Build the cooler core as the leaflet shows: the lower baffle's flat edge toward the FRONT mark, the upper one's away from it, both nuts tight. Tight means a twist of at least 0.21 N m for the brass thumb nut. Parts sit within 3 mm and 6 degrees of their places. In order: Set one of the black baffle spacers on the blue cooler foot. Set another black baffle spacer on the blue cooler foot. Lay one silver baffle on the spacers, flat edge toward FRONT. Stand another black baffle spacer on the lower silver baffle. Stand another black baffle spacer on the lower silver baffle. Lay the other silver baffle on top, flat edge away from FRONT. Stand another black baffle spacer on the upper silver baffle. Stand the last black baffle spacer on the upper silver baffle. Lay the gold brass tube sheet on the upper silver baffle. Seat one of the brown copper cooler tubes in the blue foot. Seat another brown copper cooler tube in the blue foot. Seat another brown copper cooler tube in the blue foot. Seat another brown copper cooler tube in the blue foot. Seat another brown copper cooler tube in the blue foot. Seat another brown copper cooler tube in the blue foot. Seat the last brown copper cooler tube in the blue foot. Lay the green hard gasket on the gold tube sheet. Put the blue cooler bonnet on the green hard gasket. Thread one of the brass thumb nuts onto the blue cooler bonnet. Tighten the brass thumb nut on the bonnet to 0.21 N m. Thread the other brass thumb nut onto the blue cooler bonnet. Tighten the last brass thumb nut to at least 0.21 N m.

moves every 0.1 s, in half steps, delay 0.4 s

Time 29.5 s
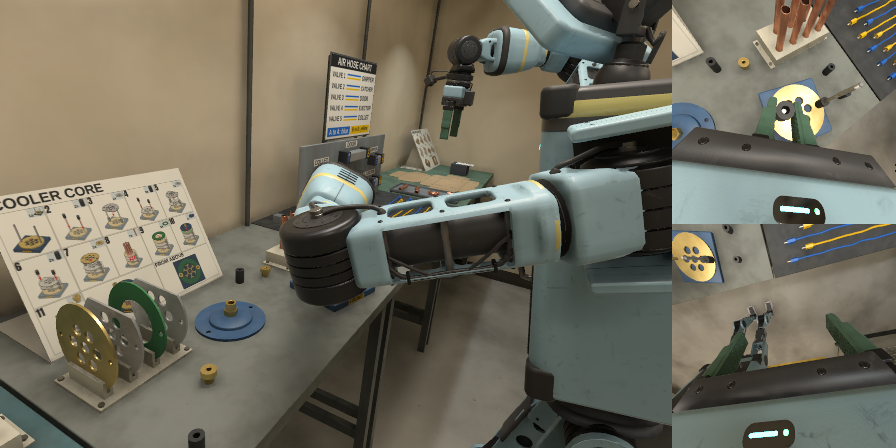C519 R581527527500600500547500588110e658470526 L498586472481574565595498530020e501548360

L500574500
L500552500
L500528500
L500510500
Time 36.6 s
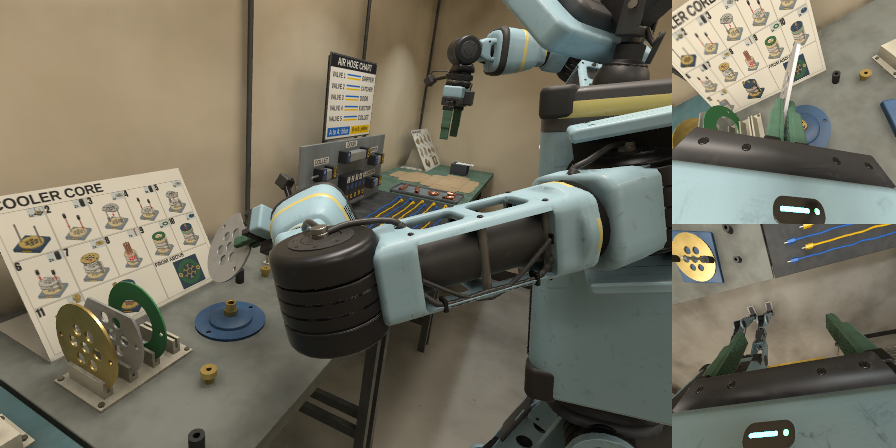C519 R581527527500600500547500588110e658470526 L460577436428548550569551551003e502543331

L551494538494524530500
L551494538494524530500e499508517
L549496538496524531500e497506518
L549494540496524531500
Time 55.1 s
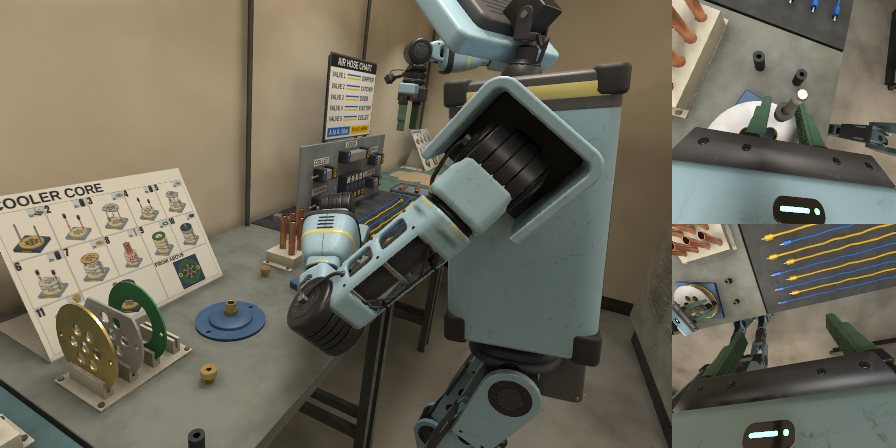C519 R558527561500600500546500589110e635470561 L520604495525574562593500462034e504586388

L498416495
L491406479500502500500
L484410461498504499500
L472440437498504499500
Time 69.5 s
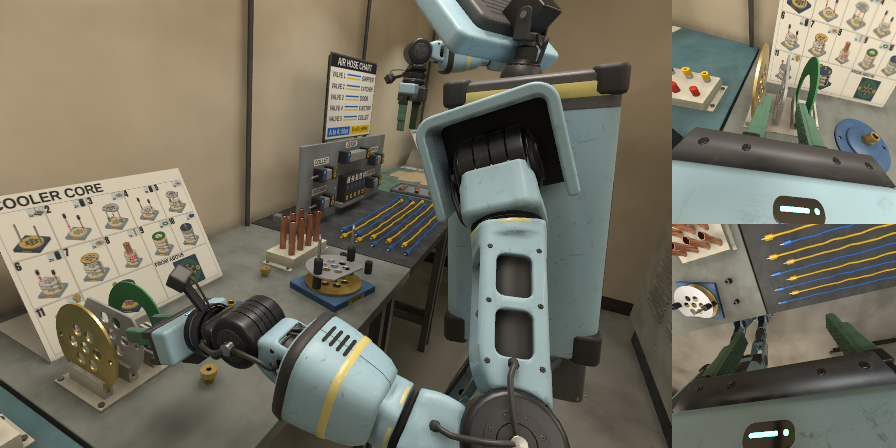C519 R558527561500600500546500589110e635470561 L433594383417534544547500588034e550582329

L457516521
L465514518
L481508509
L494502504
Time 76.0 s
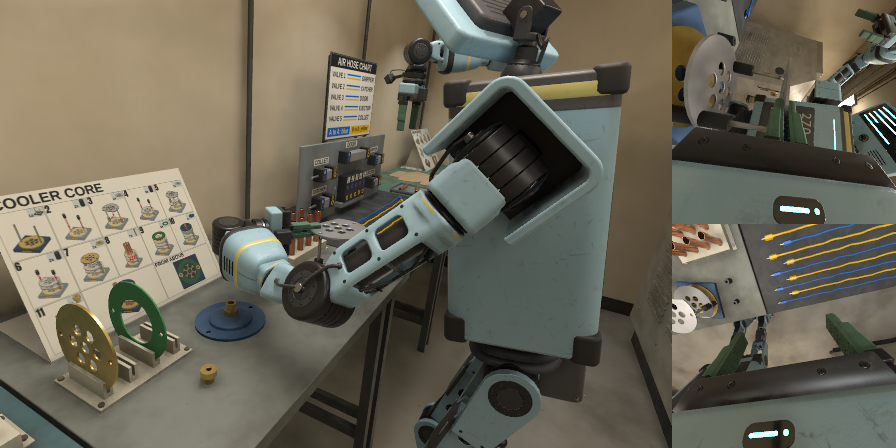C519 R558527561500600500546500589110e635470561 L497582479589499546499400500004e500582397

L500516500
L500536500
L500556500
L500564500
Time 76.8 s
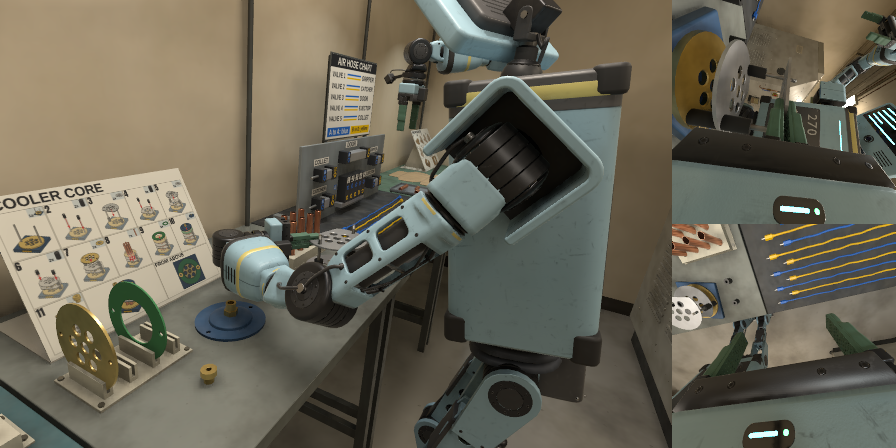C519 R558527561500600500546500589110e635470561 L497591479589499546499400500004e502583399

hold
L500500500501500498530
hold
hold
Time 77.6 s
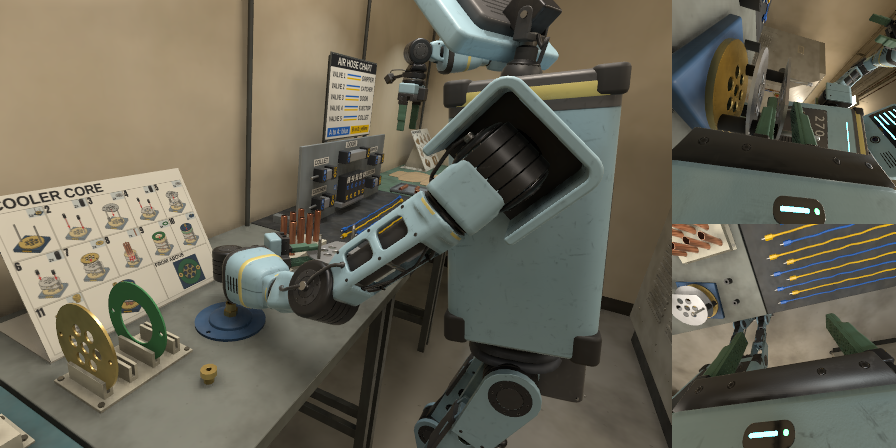C519 R558527561500600500546500589110e635470561 L497598479589499546499400500028e502583401

L488500493
L471496486499500502500
L455480484497500507500
L452460485497500514500
L475434503495498522500
L504416521494498530500
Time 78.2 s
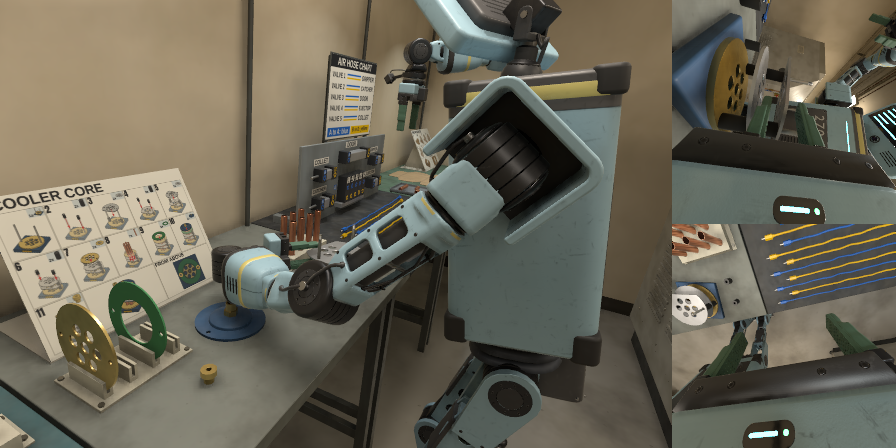C519 R558527561500600500546500589110e635470561 L496598478589499546499400500034e502583401

L525416534493498534500e478480480
L529430540492496536500
L528450542492496536500
L527464539494496536500
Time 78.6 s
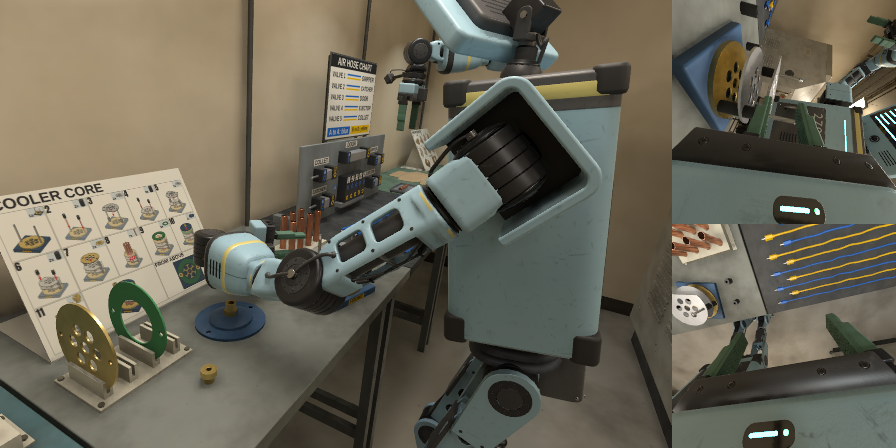C519 R557527561500600500546500589110e635470561 L488590476588509546509400502034e496578399

L527478539494498536500
L529486540494498536500
L528494542491496537500
L526500541491496537500
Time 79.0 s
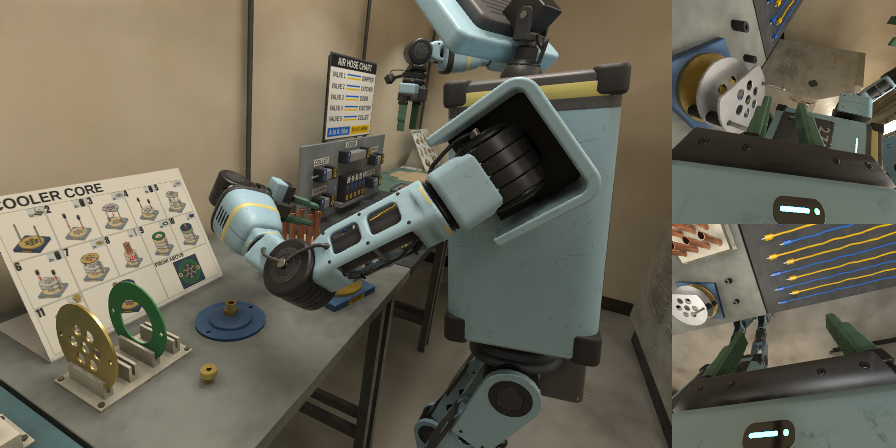C519 R558527561500600500546500589110e635470561 L494574485581535547535407509034e492573397

L525504539494496536500
L525508539494496536500
L525510539492498536500
L525514539491498537500
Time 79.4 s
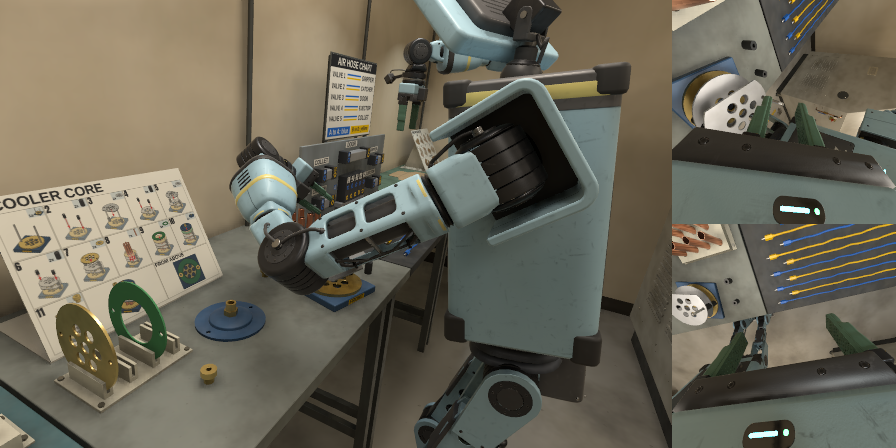C519 R558527561500600500546500589110e635470561 L500571493567559546559421515034e489568402

L524522540493496538500
L524530540493496538500
L525542539493496538500
L524552536494496536500
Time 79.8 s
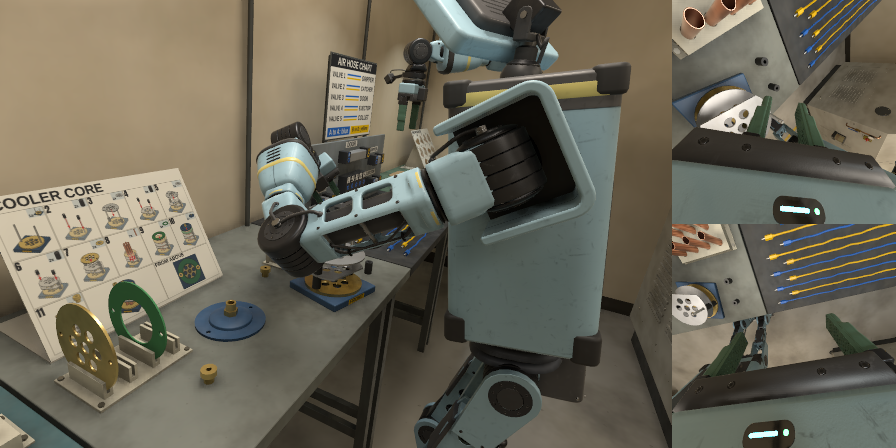C519 R558527561500600500546500589110e635470561 L506572502547577543578441521034e488563409

L523572538492498536500
L520588534493498534500
L519596532494496530500
L516592528496498526500
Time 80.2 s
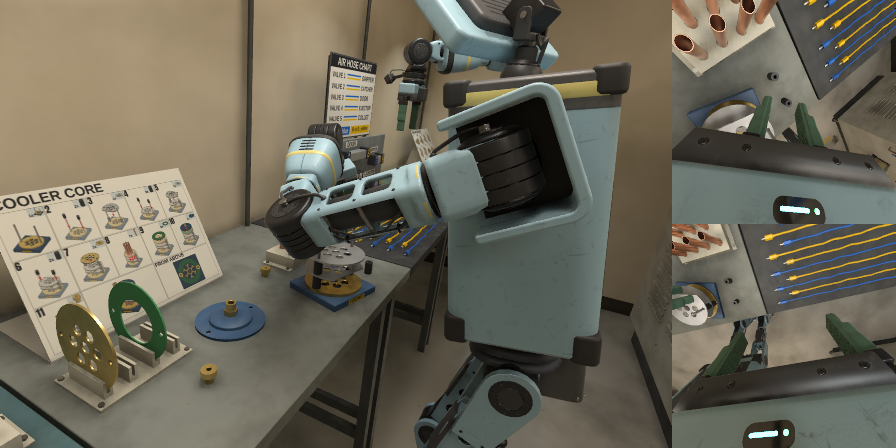C519 R558527561500600500546500589110e635470561 L511579511522589539590466526034e490559419

L509570519498498516500
L502544510499500508500
L500520504499500502500e503500503
hold
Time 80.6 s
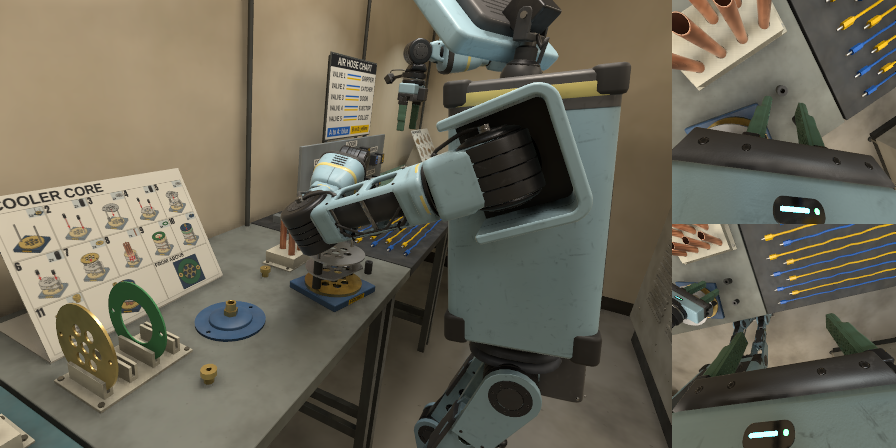C519 R558527561500600500546500589110e635470561 L516597519498594534595491529034e496562427

L500500500
hold
L500504500
L497526503
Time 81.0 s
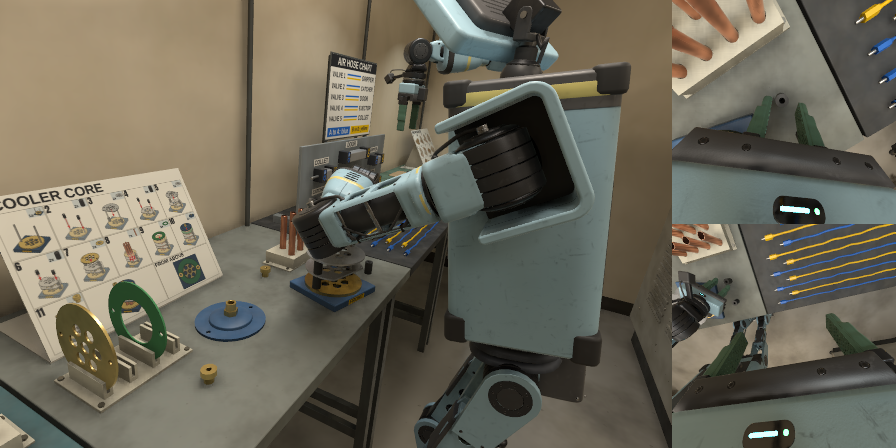C519 R558527561500600500546500589110e635470561 L517608522490594533595499530034e500564430

L492548508
L494552508
L497544507
L500526504
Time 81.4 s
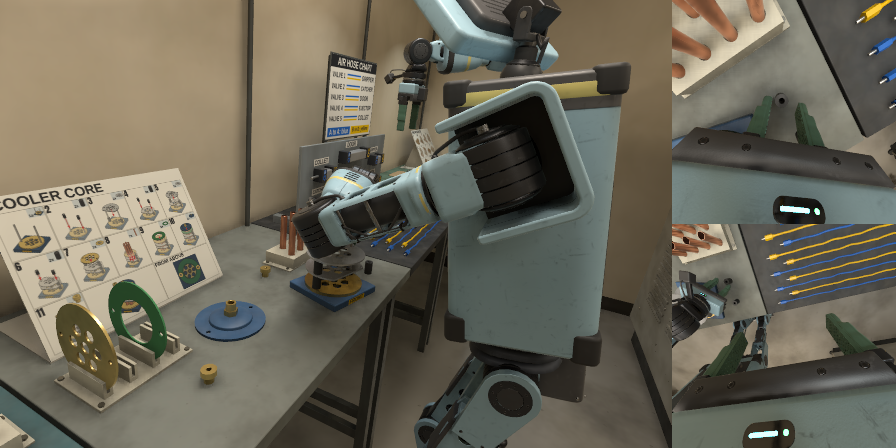C519 R558527561500600500546500589110e635470561 L517609522491594533595499530034e500564430

hold
hold
hold
L498500499500500500477
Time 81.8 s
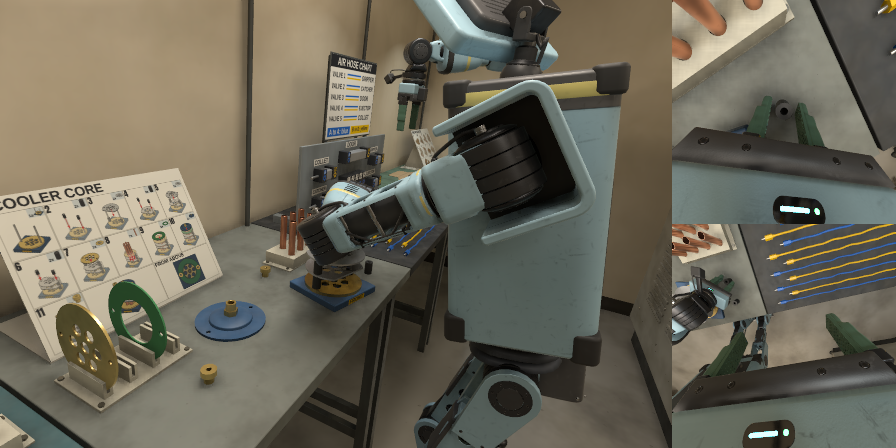C519 R558527561500600500546500589110e635470561 L516619523491594532595499530034e503568431

hold
L500500500
hold
L500498500
L500486500
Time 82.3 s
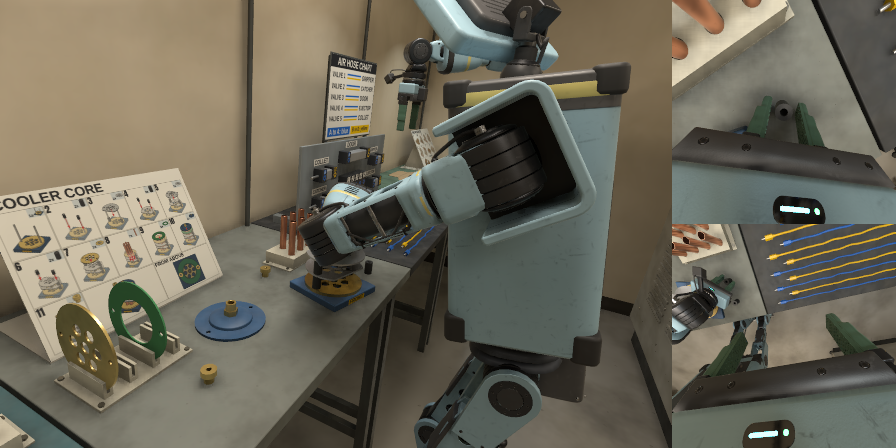C519 R558527561500600500546500589110e635470561 L516619523491594533595499530028e503568431

L500468500
L500442500
L500418500
L498402499e478454511
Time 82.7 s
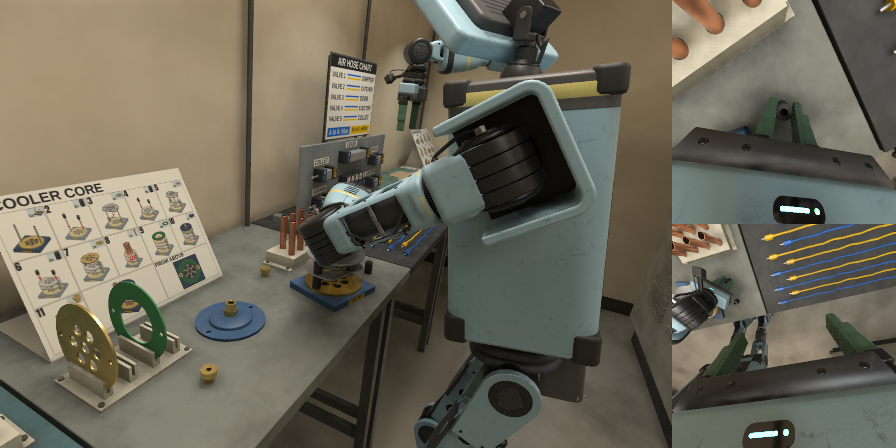C519 R558527561500600500546500589110e635470561 L516619523491594533595499530020e503568431

L502400496500502500500e478452511
L501400492500504500500e479454509
L502402484500506500500
L503404471500510500500
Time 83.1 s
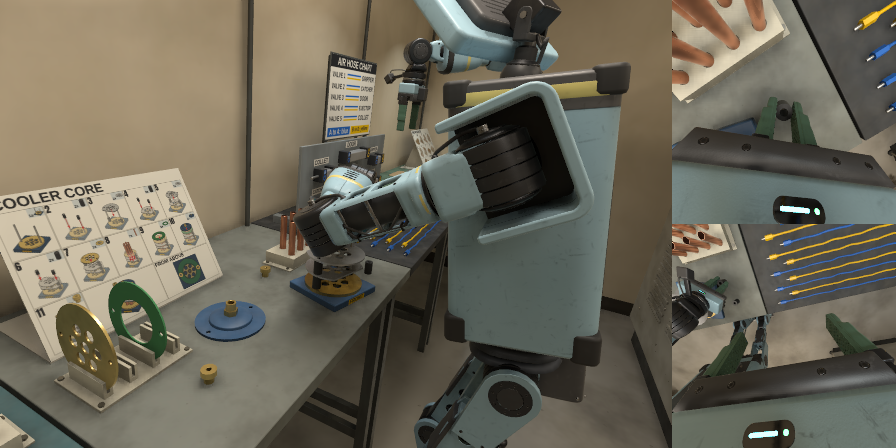C519 R558527561500600500546500589110e635470561 L516604523491594533595499530020e500564432

L507414457498514499500
L509440437498522499500
L511466416498530499500
L510488407498534499500
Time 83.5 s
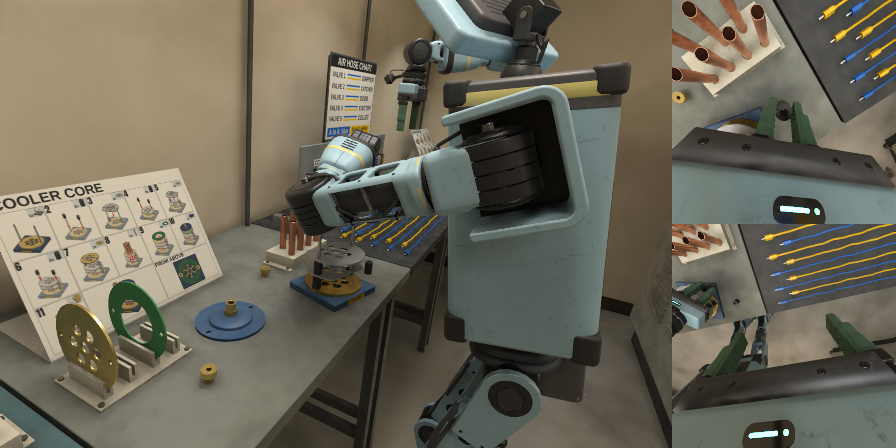C519 R558527561500600500546500589110e635470561 L516582521492594534596499526020e496554433

L510504413500532500500
L508518443500520500500
L506528474498508499500
L502522494
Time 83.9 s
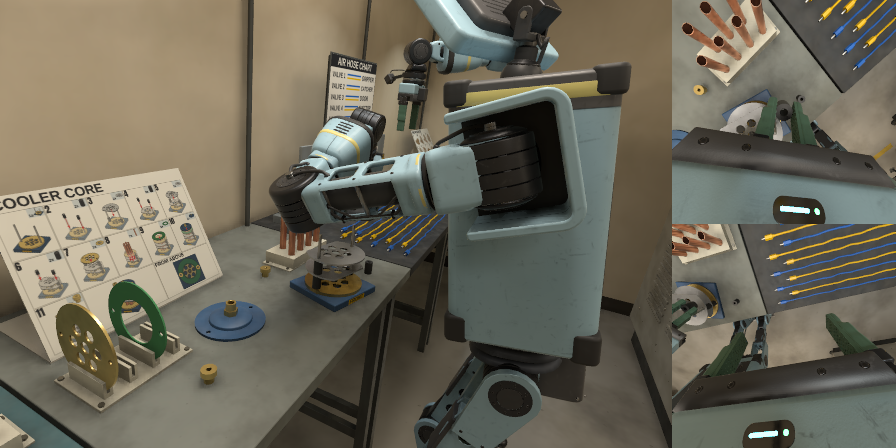C519 R558527561500600500546500589110e635470561 L518571506497594535600500509020e489550425

hold
L500500500
hold
hold
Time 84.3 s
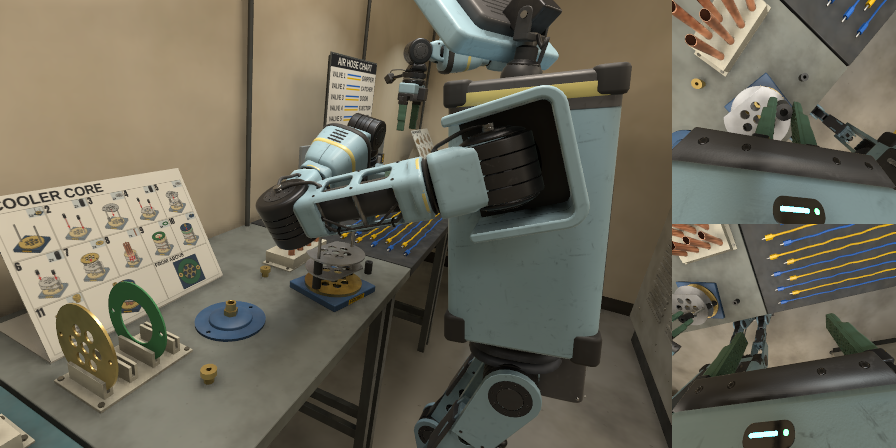C519 R558527561500600500546500589110e635470561 L520574495502594534600500496020e485554415

hold
L500506496
L499510493500502500500
L498512495
L499512497
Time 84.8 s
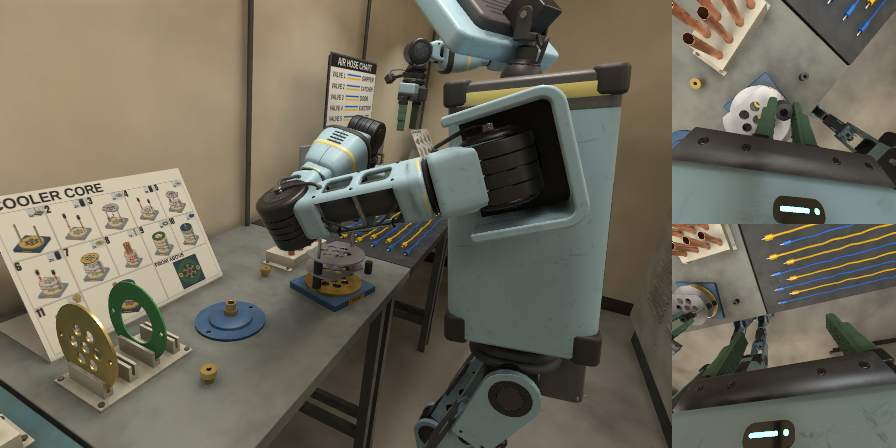C519 R558527561500600500546500589110e635470561 L520575495502594534600500496020e485554414

L500514500
L500514500
L500510500
hold
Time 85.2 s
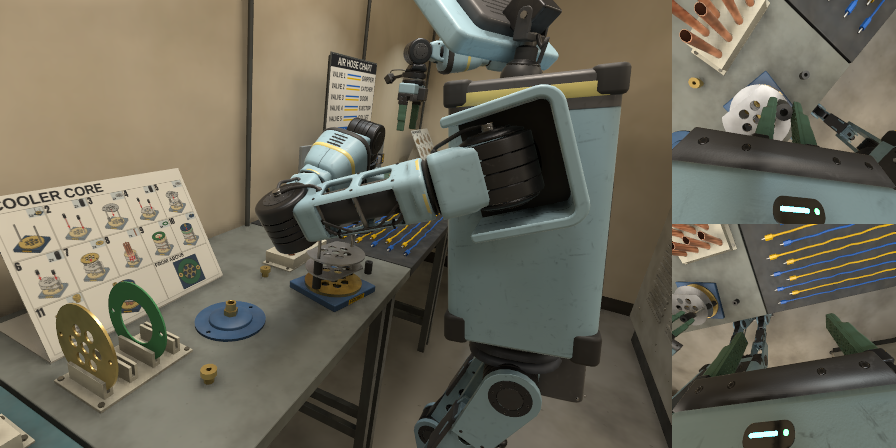C519 R558527561500600500546500589110e635470561 L520576494502594534600500495020e485555413

hold
hold
L500516500
L500534500
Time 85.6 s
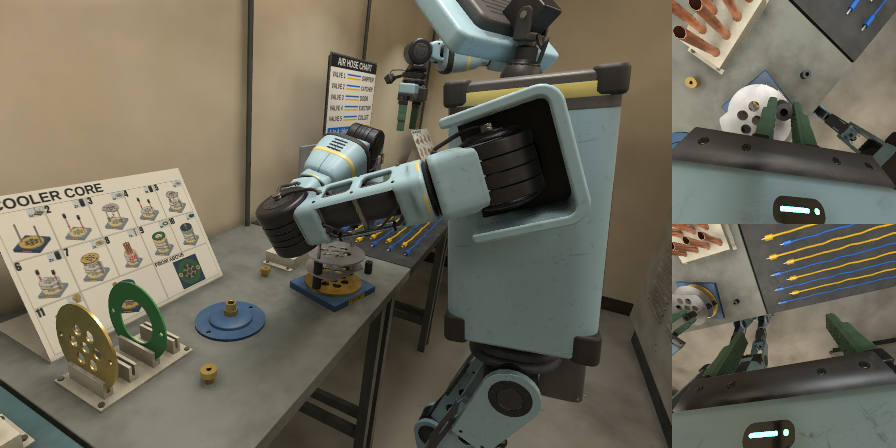C519 R558527561500600500546500589110e635470561 L520579494502594534600500495020e486557412

L500552500
L500558500
L501546498
L501526498
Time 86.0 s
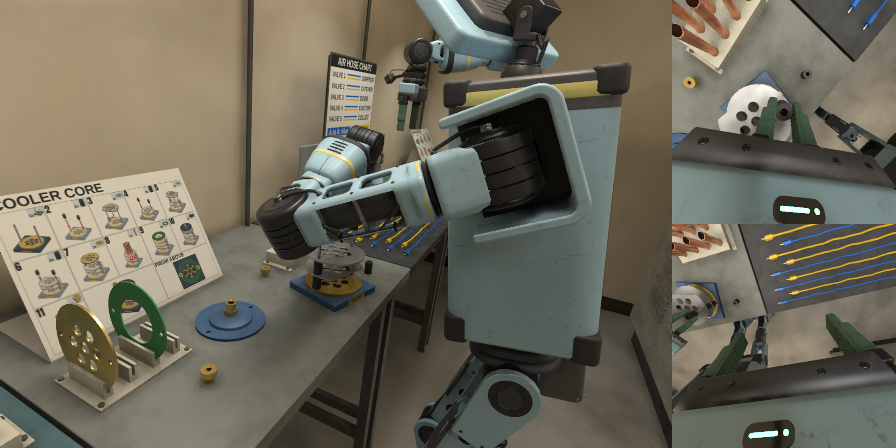C519 R558527561500600500546500589110e635470561 L520581494502594534600500495020e486557412

L500510500
hold
hold
L500500500498500499514
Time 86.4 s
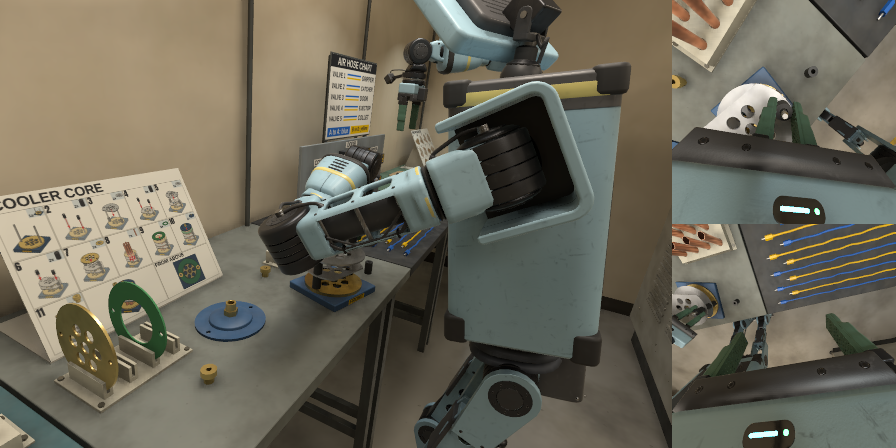C519 R558527561500600500546500589110e635470561 L520592494502594534600500495020e488563409

hold
hold
hold
L500496500
L500484500
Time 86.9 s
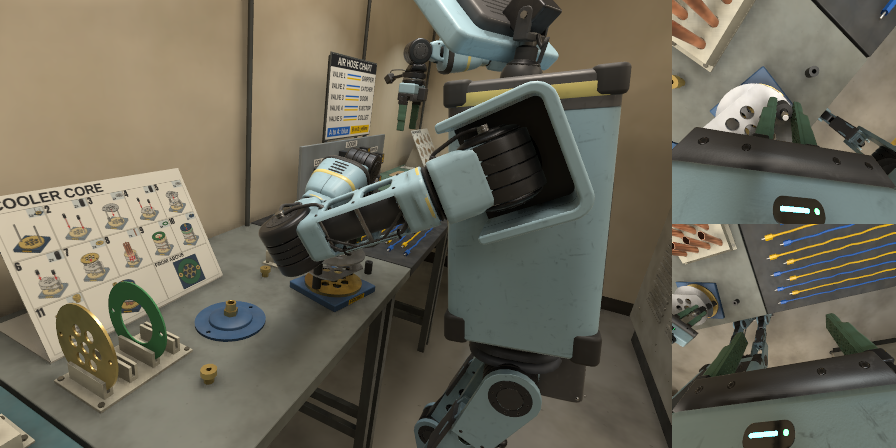C519 R558527561500600500546500589110e635470561 L520592494502594534600500495026e488563408

L501466503
L503436503502498501500e488466519
L508418508500494500500e489454532
L526438526500482500500
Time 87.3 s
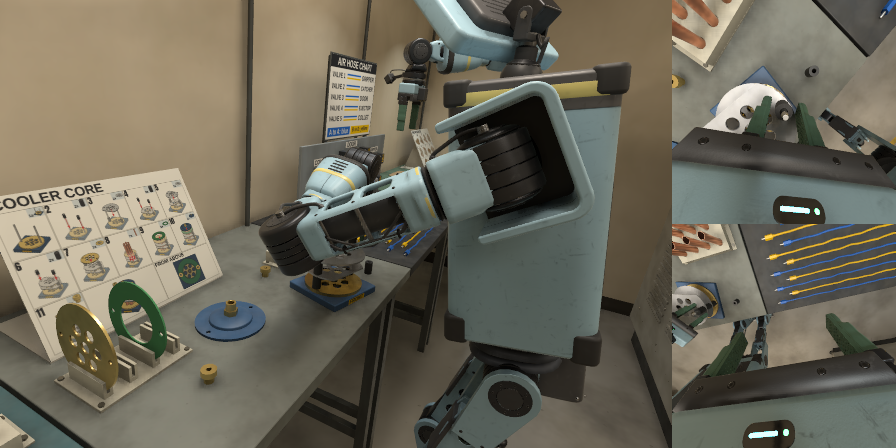C519 R558527561500600500546500589110e635470561 L520592494502594534600499495034e488563409

L546472545500470500500
L554512553500466500500
L550542551500468500500
L538576535500476500500
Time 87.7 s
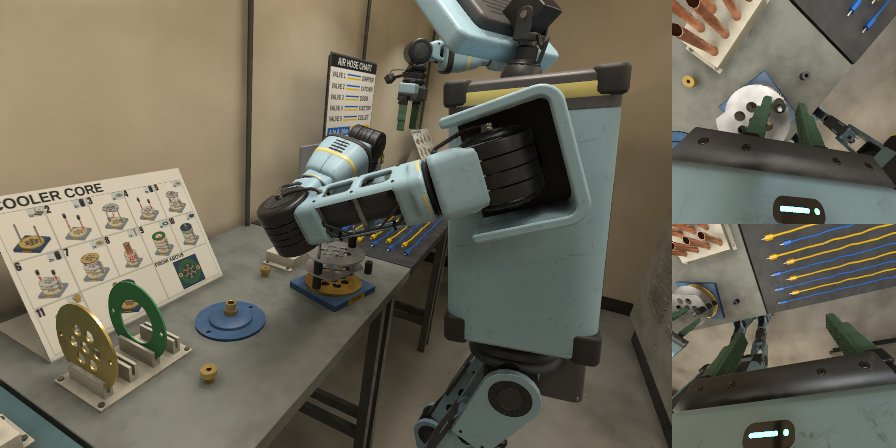C519 R558527561500600500546500589110e635470561 L521578496501594534600500499034e486557413

L526596521502484501500
L515604515502490501500
L510598513500494500500
L505572509500496500500
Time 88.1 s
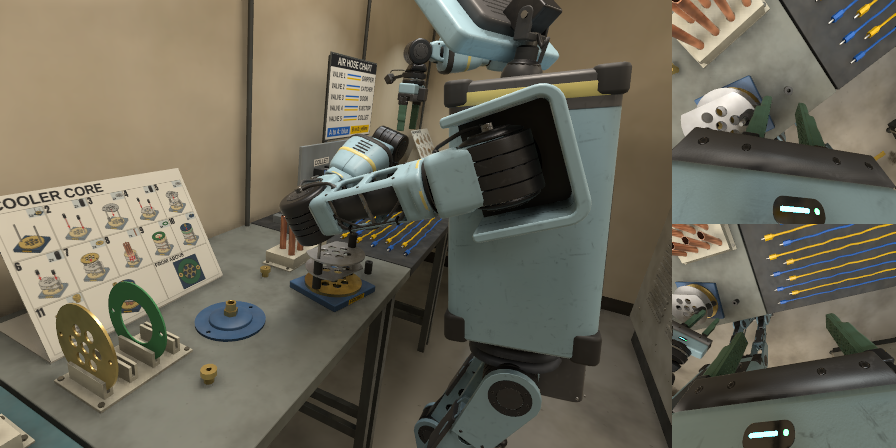C519 R558527561500600500546500589110e635470561 L532583506493594533597499523034e494557428

L502546505
L501522503
hold
hold
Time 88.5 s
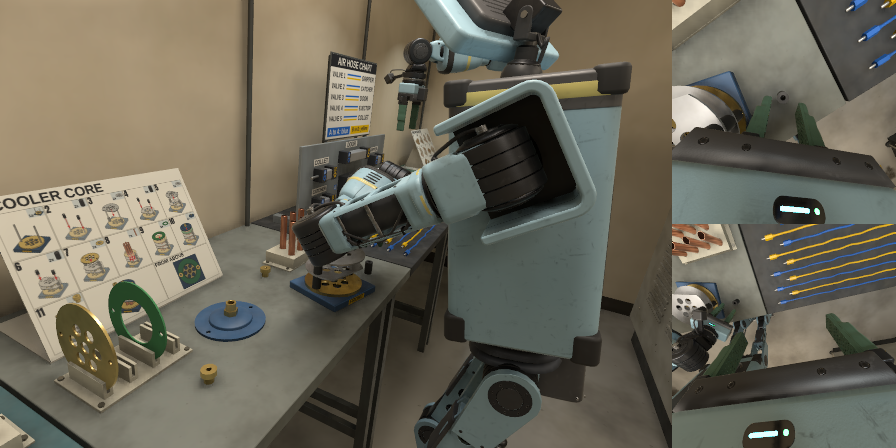C519 R558527561500600500546500589110e635470561 L535604510491594532595499530034e500567428

hold
L496524505e499502497
L494546508
L494552508
L497544507503500499500
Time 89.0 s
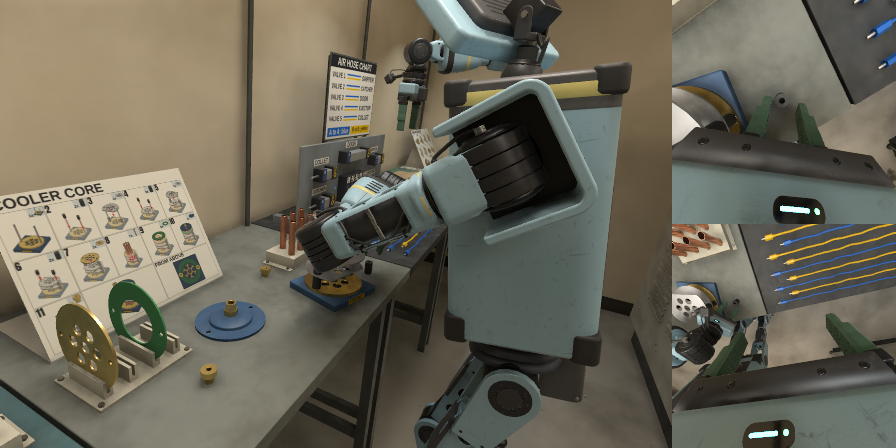C519 R558527561500600500546500589110e635470561 L535608510490594533595499530034e502570427

L498526504
L499508502500500500500
hold
L500500500
